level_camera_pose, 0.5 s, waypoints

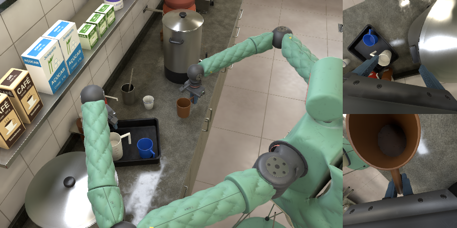R 121 1267 1258, 1 100 0, -74 0 67, 13. L -282 994 802, 0 100 0, -74 0 -67, 110. Camera 2257, 0 74 67, 100 0 0
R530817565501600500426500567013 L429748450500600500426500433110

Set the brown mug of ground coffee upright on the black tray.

R521809558500600500431500573000 L430748450500600500426500433110
